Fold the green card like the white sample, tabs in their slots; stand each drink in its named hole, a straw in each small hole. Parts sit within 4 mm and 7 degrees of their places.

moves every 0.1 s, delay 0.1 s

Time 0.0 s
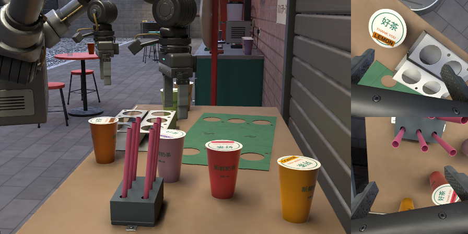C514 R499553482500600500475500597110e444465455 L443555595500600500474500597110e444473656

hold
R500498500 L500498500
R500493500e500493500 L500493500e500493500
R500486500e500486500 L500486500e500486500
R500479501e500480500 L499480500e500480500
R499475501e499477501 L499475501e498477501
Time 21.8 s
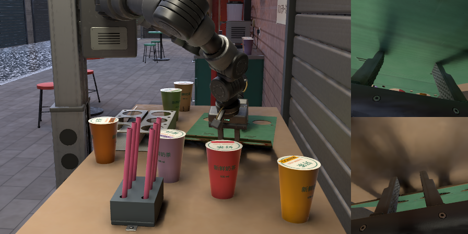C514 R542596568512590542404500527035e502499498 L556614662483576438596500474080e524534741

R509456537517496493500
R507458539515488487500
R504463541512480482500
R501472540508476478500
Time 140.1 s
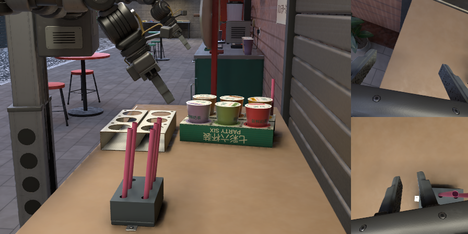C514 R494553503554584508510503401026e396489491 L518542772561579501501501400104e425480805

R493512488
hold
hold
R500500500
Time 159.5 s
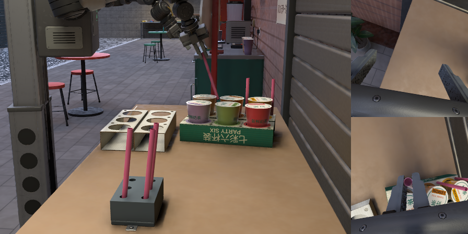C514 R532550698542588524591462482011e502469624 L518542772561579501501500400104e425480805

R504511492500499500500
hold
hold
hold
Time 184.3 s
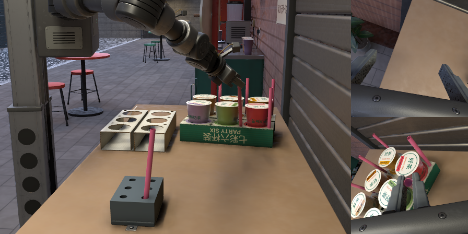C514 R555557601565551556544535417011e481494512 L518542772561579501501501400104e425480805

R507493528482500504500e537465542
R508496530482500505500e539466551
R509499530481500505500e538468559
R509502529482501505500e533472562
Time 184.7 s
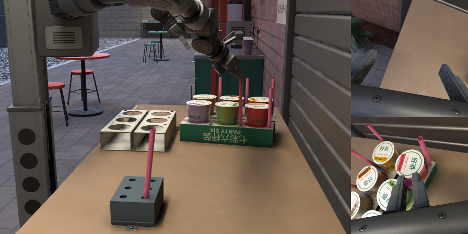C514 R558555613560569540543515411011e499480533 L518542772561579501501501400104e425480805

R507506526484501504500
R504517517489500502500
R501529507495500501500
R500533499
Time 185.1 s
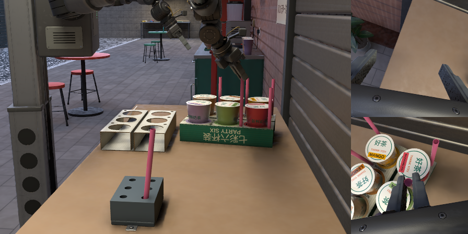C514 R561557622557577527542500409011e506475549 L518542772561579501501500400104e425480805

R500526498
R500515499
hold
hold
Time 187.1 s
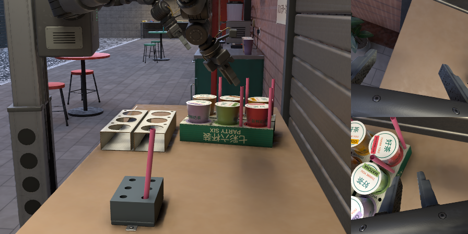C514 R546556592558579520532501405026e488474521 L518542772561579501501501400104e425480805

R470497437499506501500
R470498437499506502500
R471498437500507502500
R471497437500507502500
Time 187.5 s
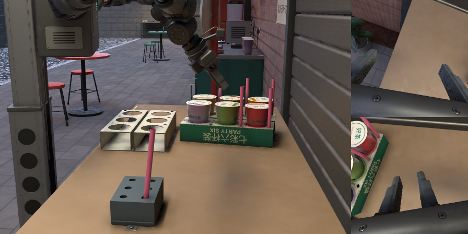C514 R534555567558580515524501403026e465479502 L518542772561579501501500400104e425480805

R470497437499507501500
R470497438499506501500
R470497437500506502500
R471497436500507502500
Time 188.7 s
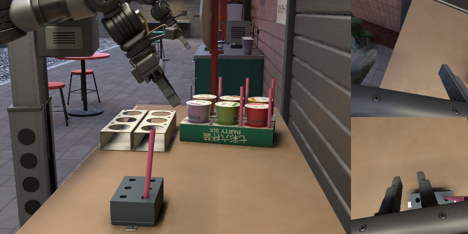C514 R498552492555584500498502400026e398502492 L518542772561579501501500400104e425480805

R480505455499505501500e484501504
R487512470499503501500
R493514485
R498508495
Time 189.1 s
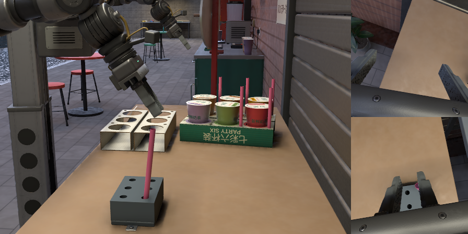C514 R490555476554584496492501400026e394502493 L518542772561579501501501400104e425480805

R500502499
hold
hold
R500507501500501500504
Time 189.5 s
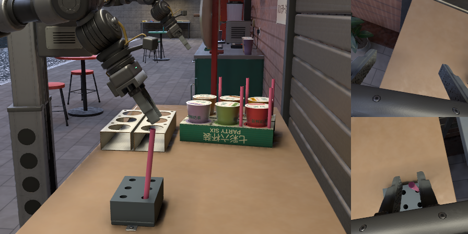C514 R490556475554584496491500400026e394503493 L518542772561579501501501400104e425480805

R500514501
R499519501
R498519501
R497518501e497508502
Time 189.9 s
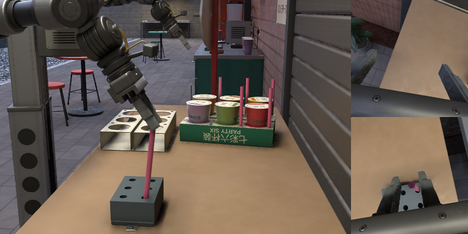C514 R489560475554584495491500400030e393503493 L518542772561579501501501400104e425480805

R498515500
R499510500
hold
hold
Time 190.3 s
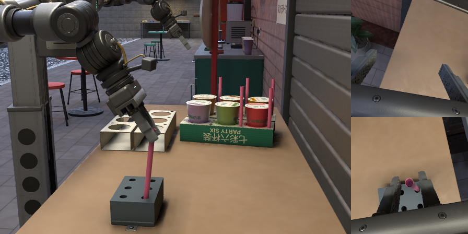C514 R489567475554584495490500400030e392506494 L518542772561579501501501400104e425480805

hold
R499499500500500500480
hold
hold
hold
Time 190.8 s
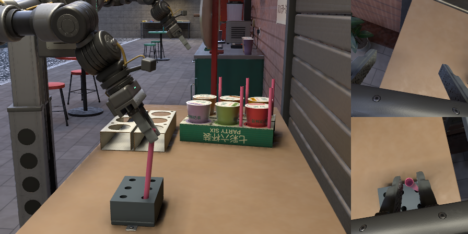C514 R489567475554584495490500400011e392506494 L518542772561579501501501400104e425480805

R500500500500500500497
hold
R501496500
R501488500
R502476500
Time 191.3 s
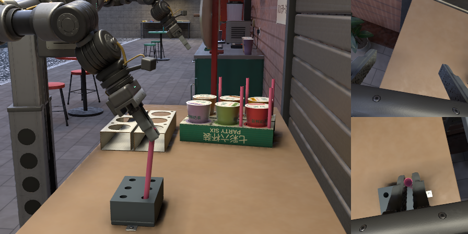C514 R489566475554584495490500400011e392506494 L518542772561579501501501400104e425480805

R503465500e506491497
R507463510501497499500e505494498
R512467528503493496500e506497498
R517477547505488494500e505502499
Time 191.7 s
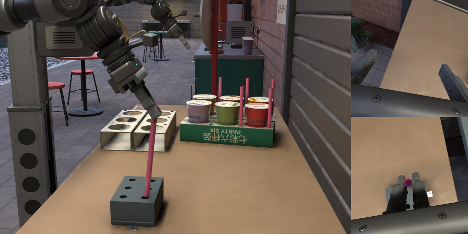C514 R491551480556583499495502400011e394502493 L518542772561579501501501400104e425480805

R520488561506484493500e504507500
R522495570507481492500e505508500
R522498573507480492500e508507499
R521498574507480491500e513505498
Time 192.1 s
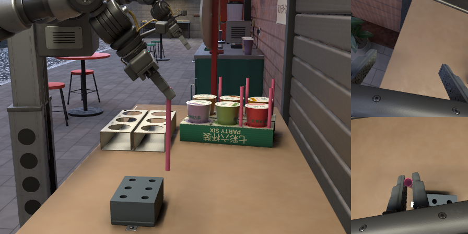C514 R499548502561577516516509402011e396504493 L518542772561579501501501400104e425480805

R520497573507481491500e516506498
R520497574508481491500
R520497574508480491500
R520497573508480491500e533495495
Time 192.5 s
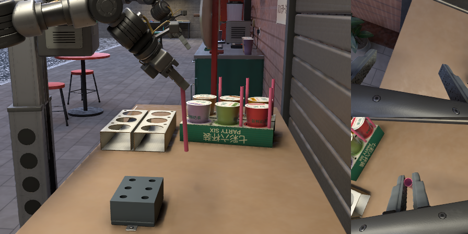C514 R508547535562566542545514412011e405505491 L518542772561579501501501400104e425480805

R520496574507480491500e541490495
R519496572507481491500e547476495
R518497572507481491500e557465497
R517498572508480491500
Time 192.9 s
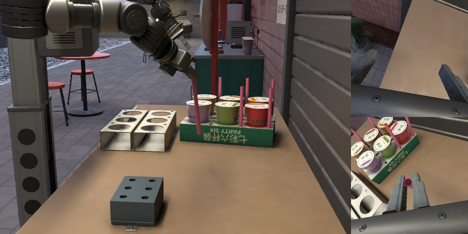C514 R515545560556556561566515426011e418500489 L518542772561579501501501400104e425480805

R518497574508480491500
R518497571508481491500e573489517 Le501500500
R517497569507482491500
R514503561506485492500
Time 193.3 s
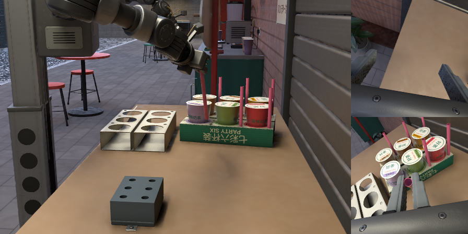C514 R522544589543543580584513448011e446490493 L518542772561579501501501400104e425480805

R512513547504490495500
R508521531502495497500
R506523520
R503518511
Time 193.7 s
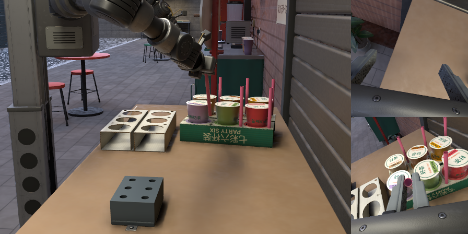C514 R527549607534537586591509460011e467493502 L518542772561579501501501400104e425480805

R502510505
R500503501
hold
hold
R500505500
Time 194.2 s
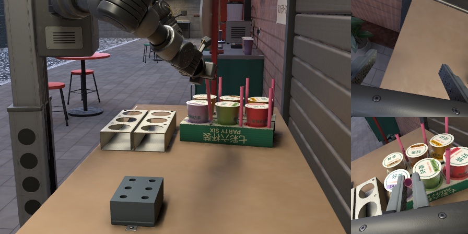C514 R527553609535536586591509460011e471495504 L518542772561579501501501400104e425480805

R501509500
R501510499
R500507497
R499505496
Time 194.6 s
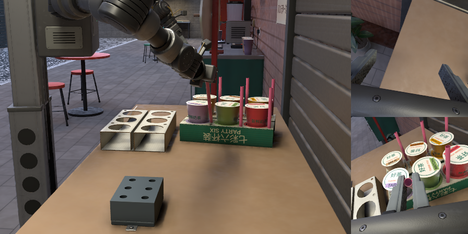C514 R528556608535536586591509460011e471497505 L518542772561579501501501400104e425480805

R498503496
R499501499499500501500
R501500503497500501500
R503497512492500502500e515487510
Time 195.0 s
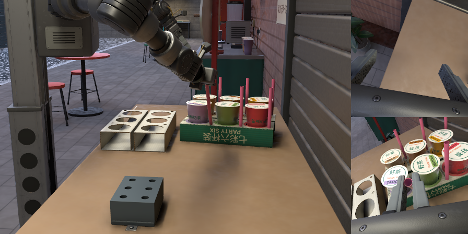C514 R527557607535537586591509460011e471497504 L518542772561579501501501400104e425480805

R505495519488500503500
R506493525484500505500
R507494528482500505500
R508497530481500505500
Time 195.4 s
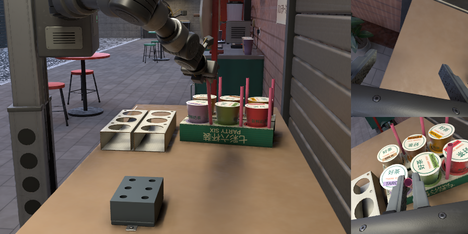C514 R529555615532554578591506458011e482487513 L518542772561579501501501400104e425480805

R508500530481500505500
R509502530483500505500
R508506527484500504500
R504517517490500502500e523492538
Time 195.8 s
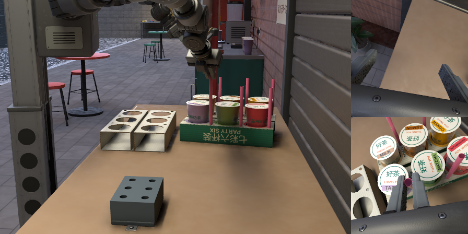C514 R532555626528571564590502457011e494478527 L518542772561579501501501400104e425480805

R501528507e513509520
R500532500e506520505
R500526498
R500515499
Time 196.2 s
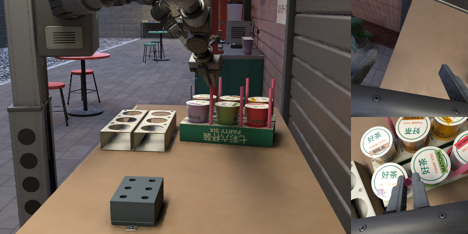C514 R534565630527578557590500457011e501479538 L518542772561579501501500400104e425480805

R499506500500500500500
hold
hold
hold
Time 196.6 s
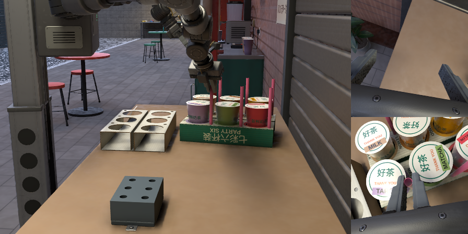C514 R533568630527577557590500457011e501482538 L518542772561579501501500400104e425480805

R500500499500500500515
hold
hold
hold
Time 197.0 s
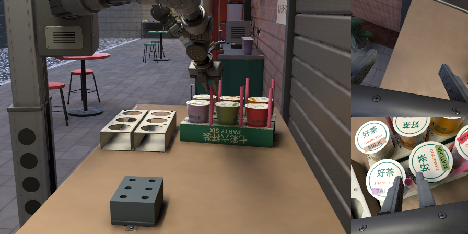C514 R533569630527577557590500457026e501482538 L518542772561579501501501400104e425480805

R500494500
R500484500
R501474494500501500500
R501467484500503500500
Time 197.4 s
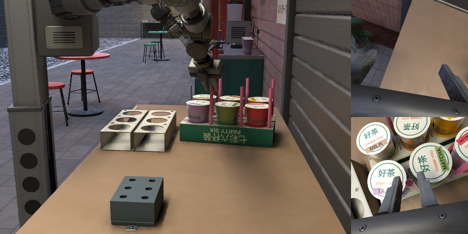C514 R534565630527577557590500457026e500479536 L518542772561579501501501400104e425480805

R502467469500505500500
R503471453500507500500e470481463
R504476443500508501500e464487458
R504478440500509501500e460499455
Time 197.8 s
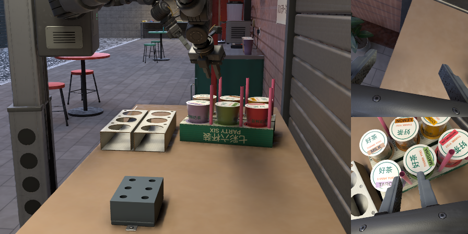C514 R535552616531577555587500450026e489471523 L518542772561579501501500400104e425480805

R505479444500509500500
R504481448499509500500
R503484458499507500500
R503488469500505500500
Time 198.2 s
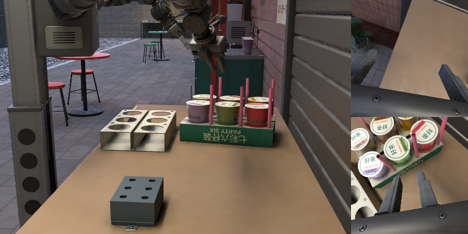C514 R536545596537578551581500441026e477472511 L518542772561579501501501400104e425480805

R502493481
hold
hold
hold
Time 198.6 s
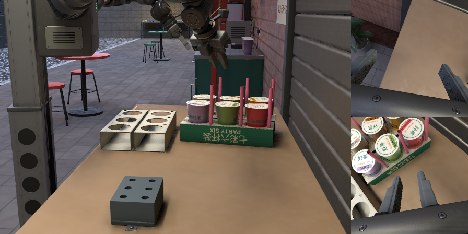C514 R536541587539577550578500438026e470473506 L518542772561579501501501400104e425480805

hold
hold
hold
hold
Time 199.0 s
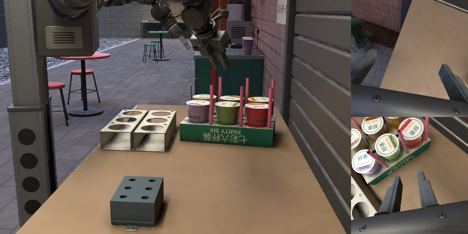C514 R537542587539578550578500438026e471473506 L518542772561579501501501400104e425480805

hold
hold
hold
hold
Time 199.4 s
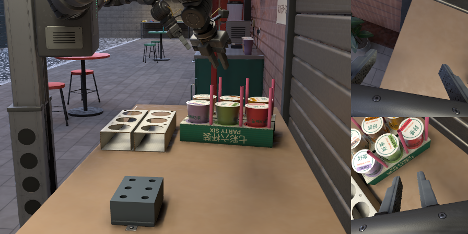C514 R537542587539578550578500438026e471473506 L518542772561579501501501400104e425480805

hold
hold
hold
hold
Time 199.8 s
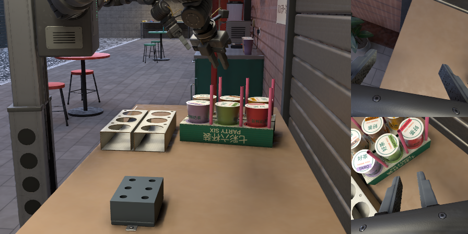C514 R537542587539578550578500438026e471473506 L518542772561579501501501400104e425480805

done
